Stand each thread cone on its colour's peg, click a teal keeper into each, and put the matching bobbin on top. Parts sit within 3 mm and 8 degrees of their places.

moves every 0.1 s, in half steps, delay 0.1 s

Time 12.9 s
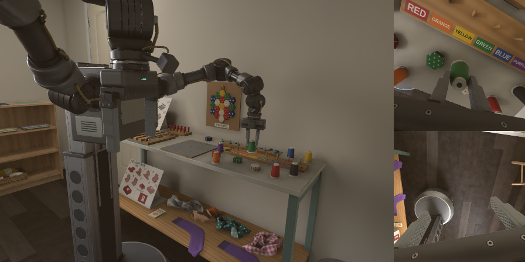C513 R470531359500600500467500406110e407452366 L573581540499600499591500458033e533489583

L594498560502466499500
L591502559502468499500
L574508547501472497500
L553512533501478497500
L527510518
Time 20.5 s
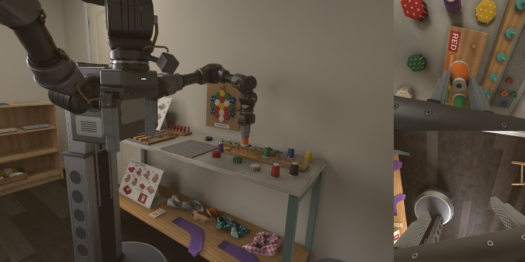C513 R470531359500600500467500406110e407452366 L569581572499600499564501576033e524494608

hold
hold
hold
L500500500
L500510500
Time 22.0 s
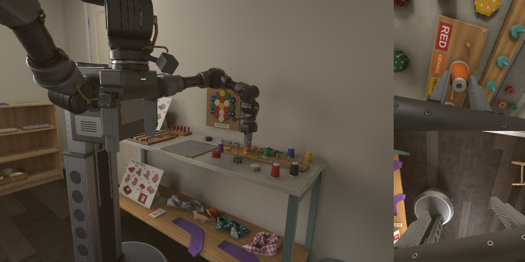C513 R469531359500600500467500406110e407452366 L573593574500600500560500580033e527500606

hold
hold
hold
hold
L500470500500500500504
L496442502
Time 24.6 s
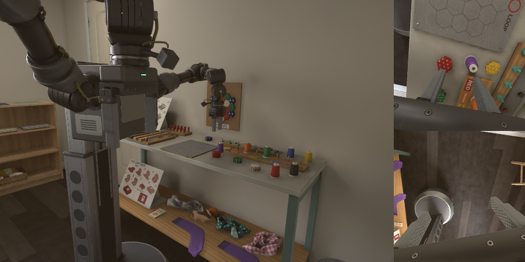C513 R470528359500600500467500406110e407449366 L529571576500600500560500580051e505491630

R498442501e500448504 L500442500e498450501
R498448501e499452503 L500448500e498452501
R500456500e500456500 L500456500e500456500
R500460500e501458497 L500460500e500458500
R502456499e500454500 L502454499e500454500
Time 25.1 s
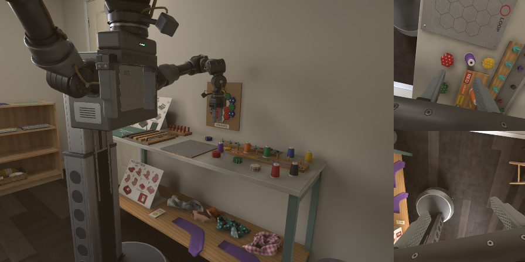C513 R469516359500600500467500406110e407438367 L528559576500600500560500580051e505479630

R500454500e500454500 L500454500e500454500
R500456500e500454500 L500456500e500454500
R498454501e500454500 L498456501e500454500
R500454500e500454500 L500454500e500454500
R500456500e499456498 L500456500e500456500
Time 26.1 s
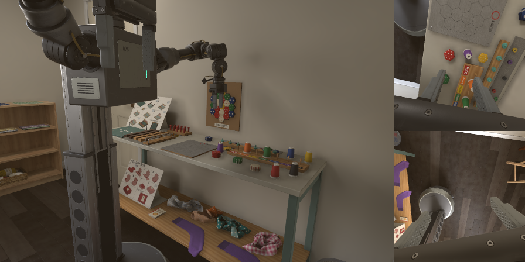C513 R470497359500600500467500406110e408418366 L529540576500600500560500580051e506459630

hold
hold
hold
B506500494
B518500483
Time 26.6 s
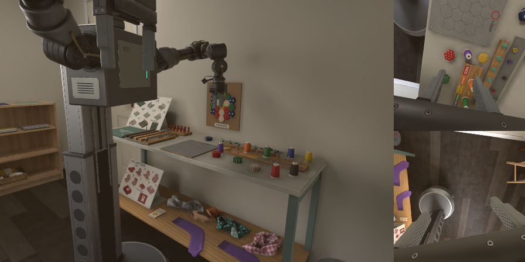C513 R469497359500600500467500406110e408418366 L529540576500600500560500580051e505459630

B532499468
R507506492 L510502493 B545498455
L512502489 B554497448
B560497444
B560497444
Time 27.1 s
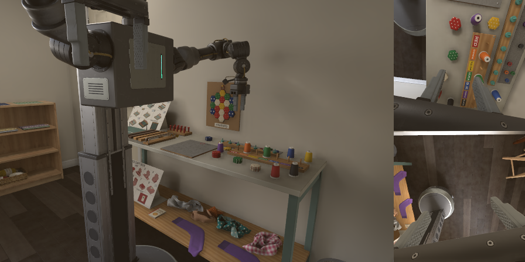C513 R467497343500600500454500411110e406418360 L558540548500600500571500570051e538459609

L496498500 B558497445
R495496503 B551498451
B539498462
L496498505 B526499474
R495496507 B512499489
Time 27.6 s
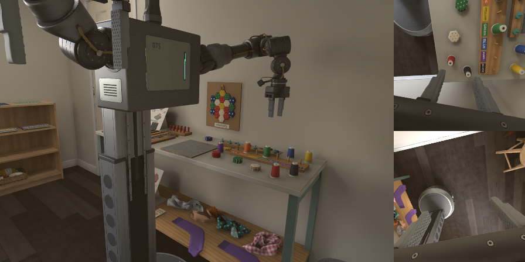C513 R462498323500600500438500421110e405418351 L588541509499600501583500556051e581459571

L490496512
R497494511
hold
hold
hold
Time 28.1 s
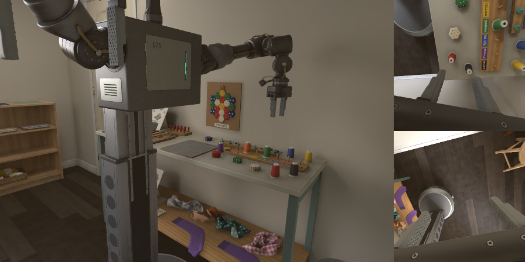C513 R462497323500600500438500422110e406418350 L588540509500600500583500556051e585459567

hold
hold
hold
hold
L502500499
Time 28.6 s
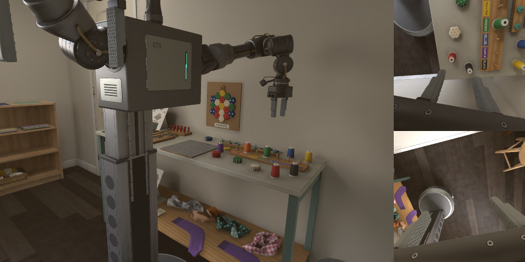C513 R462497323500600500438500422110e405418350 L589540508500600500583500555051e585459567

L501504497 B500500500
L499526494
L498554488
L499582480
L499600476
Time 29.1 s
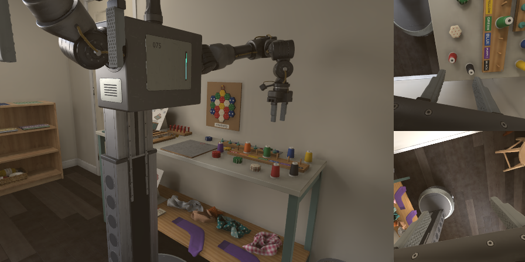C513 R462497323500600500438500422110e405418350 L589547507500600500583500555051e586461565

L500608473
L500608473
L498606474e524566456
Re500498500 L497606477e519576463
L499594480
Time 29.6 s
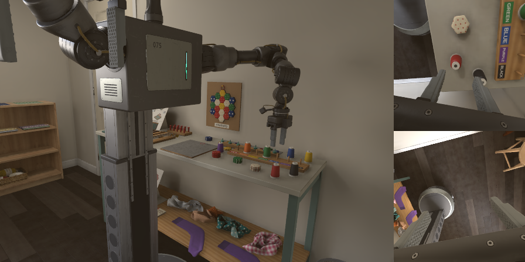C513 R462497322500600500438500422110e405418349 L588573500500600501583500555051e594473553

L501576484
L502546490
hold
hold
hold
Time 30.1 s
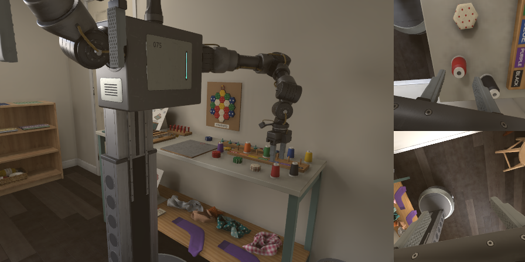C513 R462497322500600500438500422110e405418350 L588587498500600500583500555051e596483548

hold
L499520498
L497542499
L496554500
L498548501
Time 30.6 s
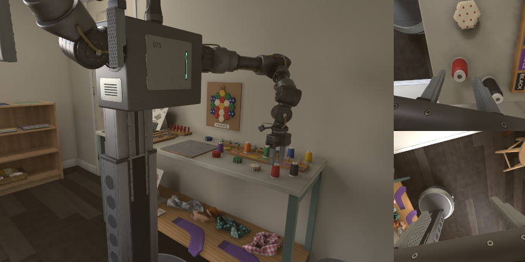C513 R462497323500600500438500422110e405418350 L588592498500600500583500555051e596486547

L500532500
hold
hold
L498498501500500500479
hold
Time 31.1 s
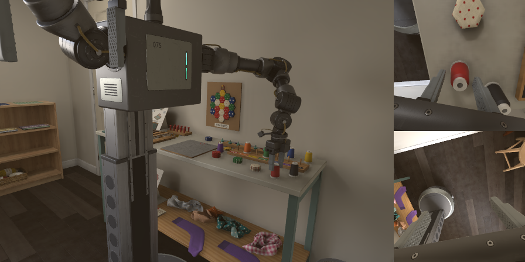C513 R462497323500600500438500422110e405418350 L588597497500600500583500555051e596490545

L500500500
hold
L500500500500500500494
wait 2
L500466504500498500492
L499434512500494500500
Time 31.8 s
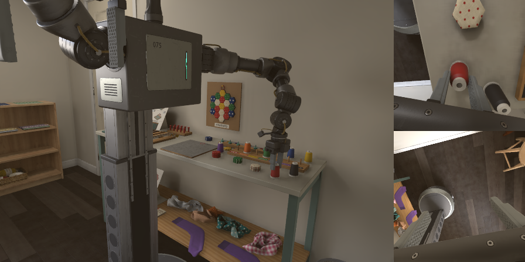C513 R462497323500600500438500422110e405418350 L588597498500600500583500555033e596490545

L500418536500492500500
L500428565500492500500
L498450596500490500500
L494470614500490500500
L489484623501490502500
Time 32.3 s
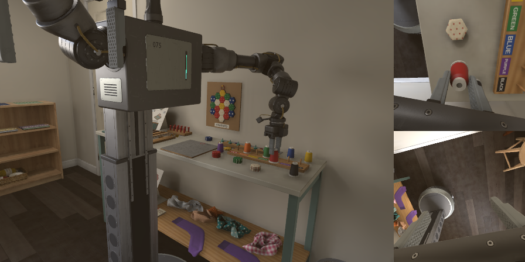C513 R462497322500600500438500422110e405418350 L588581509500600500580500560033e590482562

L486486625500490500500
L478486624500490500500
L471484618500490500500
L464484618502490499500
L459484616502490499500e382502586
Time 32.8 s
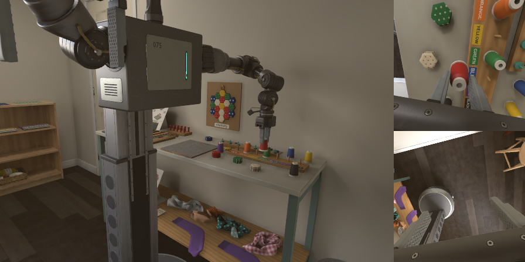C513 R462497323500600500438500422110e405418350 L584577539500600499574501567033e567484592

L454486616503488501500e383484574
Re503500501 L449484614501490502500e385458560
L446484609500490500500e385450548
L442486606502490499500e383460540
L446500591502490499500
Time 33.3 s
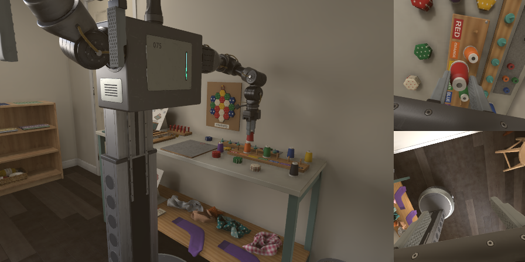C513 R462497323500600500438500422110e406418350 L572573567500600500568500573033e538479609

L451518575500492500500
L468544548500492500500
L484560526500494500500
L496546509500496500500e504522500
Le498514501
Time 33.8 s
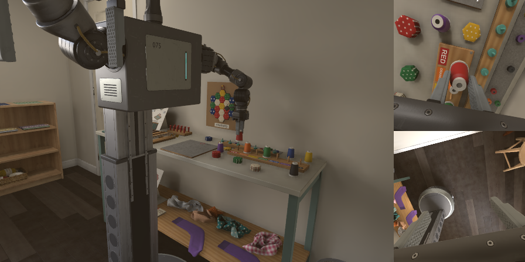C513 R461497323500600500438500422110e405418350 L562580583500600500563500578033e522477614

hold
hold
hold
hold
hold
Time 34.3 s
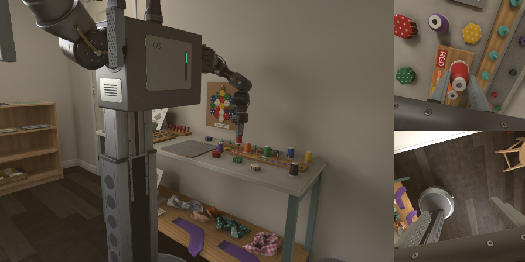C513 R462497323500600500438500422110e406418350 L562582583500600500562500578033e521479614

L502500499
L502500499
hold
hold
hold
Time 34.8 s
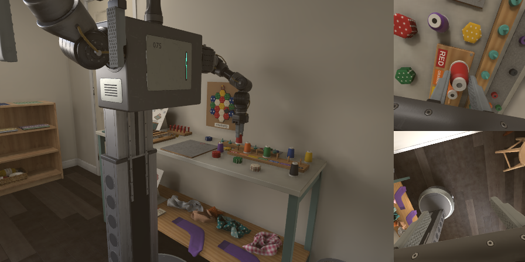C513 R462497323500600500438500422110e405418350 L562582583500600500562500578033e522479614

L497516499
L497532499
L498550501
L500554500
L500538500
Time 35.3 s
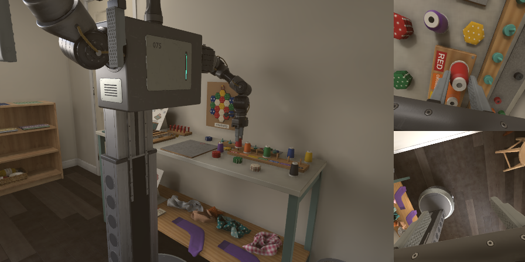C513 R462497323500600500438500422110e405418350 L562589583500600500562500578033e524481613

L500516500
hold
hold
hold
hold
L500500500500500500513
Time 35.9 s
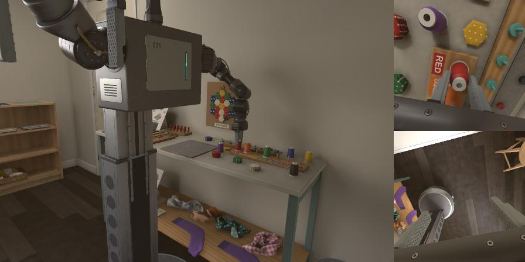C513 R462497323500600500438500422110e405418350 L562593583500600500562500578033e526483613

hold
hold
hold
hold
hold
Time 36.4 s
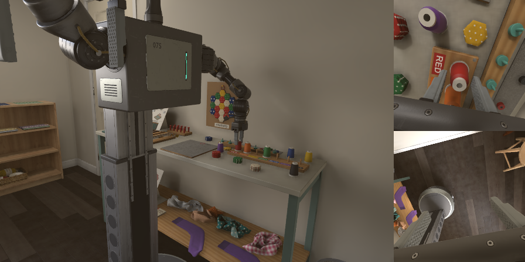C513 R462497323500600500438500422110e405418350 L561593583500600500562500578046e526483613

L500474500500500500504e488494502
L498450501e476482506
L489438501e467474506
L473448500
L446472501
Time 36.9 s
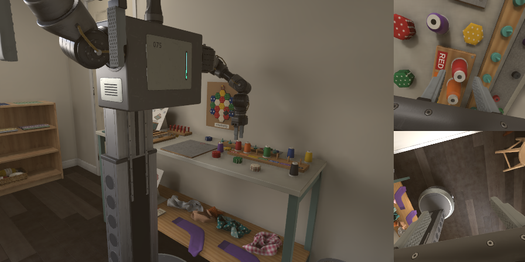C513 R462497323500600500438500422110e406418350 L560584583500600500562500578050e522480614

L426494500
L409508502e422498506
L406512501e414504504
L421518500e427512502
L444522500
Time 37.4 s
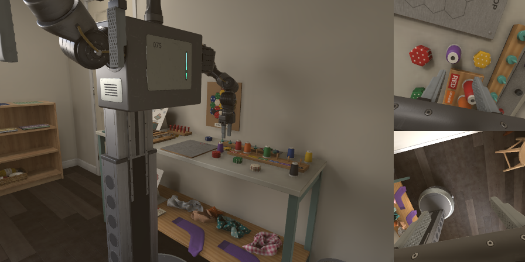C513 R462497323500600500438500422110e406418350 L541583583500600500562500578050e505478615

L470518500
hold
hold
L501500502
hold
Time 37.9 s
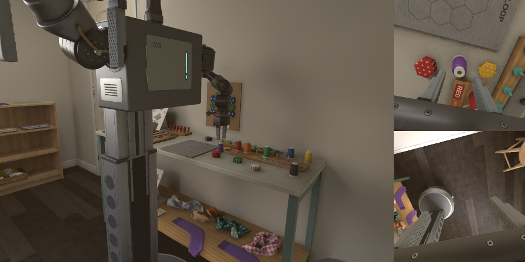C513 R462497323500600500438500422110e405418350 L536586583500600500562500578050e498480615

L498512501
L500532500
L500550500
L502554499
L500542500
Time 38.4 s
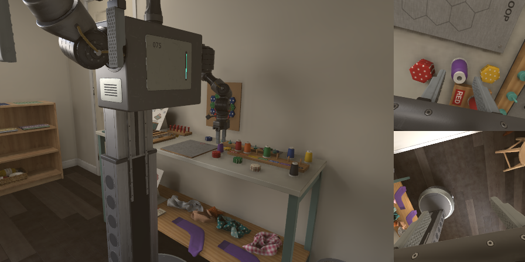C513 R462497323500600500438500422110e405418350 L536593583500600500562500579050e499484615

L500520500
hold
L500500500
L500500500500500500479
hold
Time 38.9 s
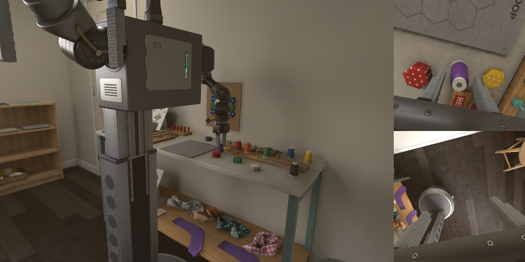C513 R462497322500600500438500422110e405418350 L536597583500600500562500578050e499488615

hold
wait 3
L500500500500500500494
hold
hold
L502466499e496476502
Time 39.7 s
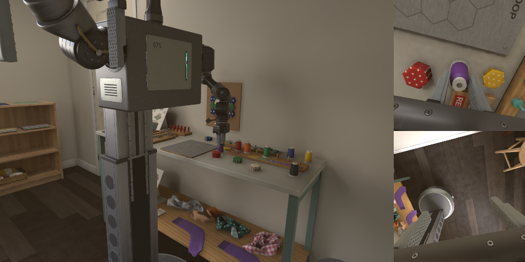C513 R462497323500600500438500422110e405418350 L536597583500600500562500578033e499489615

L507432496e502448504
L526408484e530428502
L546406472e561432500
L573424458e595450496
L592448448e614480490
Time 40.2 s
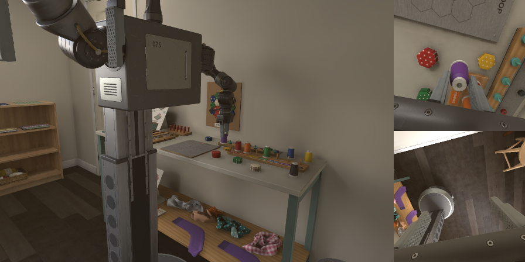C513 R461497323500600500438500422110e405418349 L542580580500600500562500578033e504477615

L603474442
L607490440
L608496439
L607498438
L607498438e612528456
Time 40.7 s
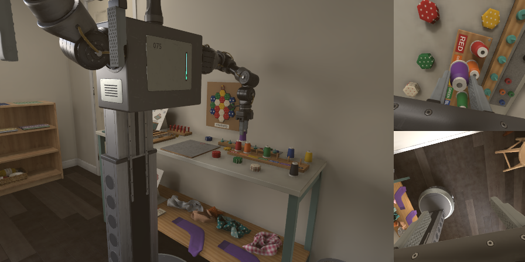C513 R462497323500600500438500422110e406418350 L567575566500600500562500578033e534476611

L606500439e602530449
L608498439
L607500440
L607498440
L606500439
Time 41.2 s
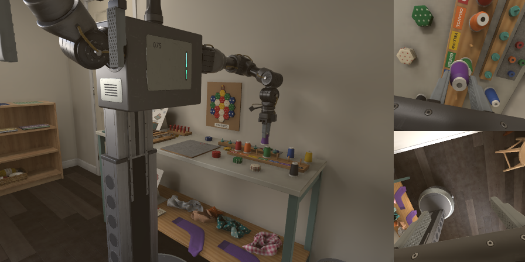C513 R462497323500600500438500422110e405418350 L593575551500600500562500578033e559481598

L606506439
L600516441
L578534455
L551546472
L523536488
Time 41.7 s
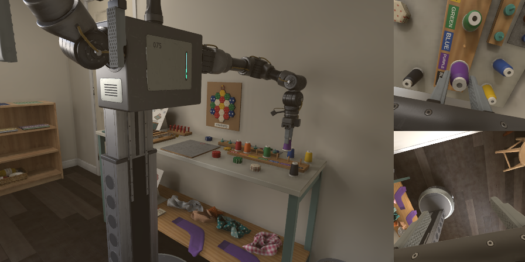C513 R462497322500600500438500422110e405418350 L616579538499600500562500578033e578486580

hold
hold
hold
hold
L500500500
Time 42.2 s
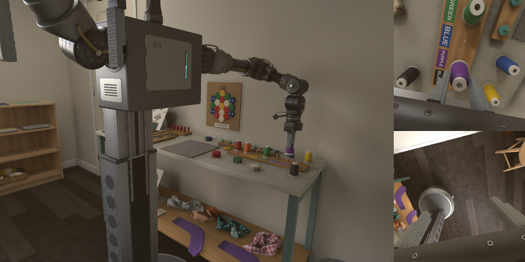C513 R462497323500600500438500422110e405418350 L618582537500600500562500578033e581488577

L500502500
L500510500
L500520500
L500530500
L500538500
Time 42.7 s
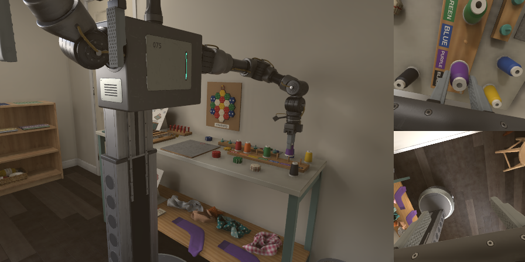C513 R462497323500600500438500422110e405418350 L618585537500600500562500578033e581488577

L500540500
L498538501
L498524501
hold
hold
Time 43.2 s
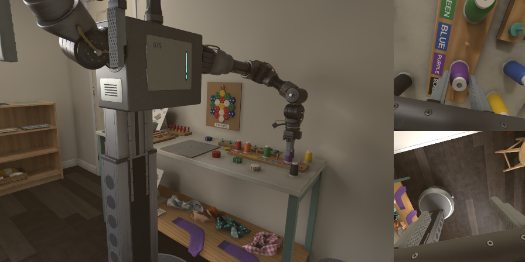C513 R462497323500600500438500422110e405418350 L618593537500600500562500578033e582491574

L500500500
hold
L500500500500500500513
hold
hold
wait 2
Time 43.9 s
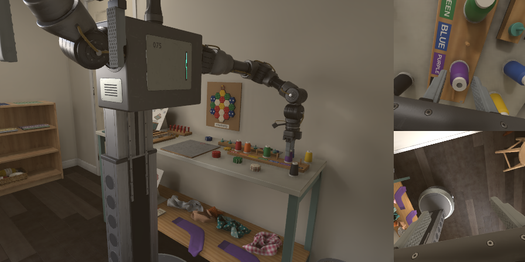C513 R462497323500600500438500422110e405418350 L618593537500600500562500578046e582491574

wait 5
L498468501500500500504
L499438503
L506424512
L513436525
L525468548
